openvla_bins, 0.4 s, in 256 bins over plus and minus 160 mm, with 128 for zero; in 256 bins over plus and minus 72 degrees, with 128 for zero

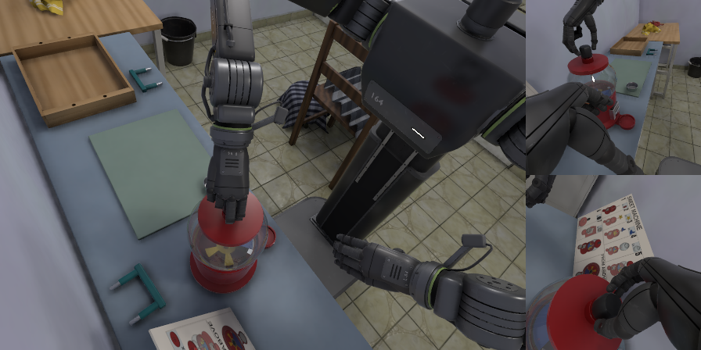R -51 49 531, -17 56 81, 6 83 -56, 37, tips 12 14 105, 19 64 105, 5 64 105, -8 34 53, -18 33 49. L 187 131 548, -1 3 100, 96 27 0, 81, tips 13 10 103, 18 -89 104, 3 -90 105, -11 -90 102, -24 -88 86. Base. Camera 1528, 16 -57 -80

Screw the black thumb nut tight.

127 127 128 140 83 66 117 128 128 128 128 128 128 128 128 128 128 128 129 128 128 128 128 128 128 128 128 128 255 128 128 128 128 128 128 128 128 128 128 128 128 128 128 128 128 128 128
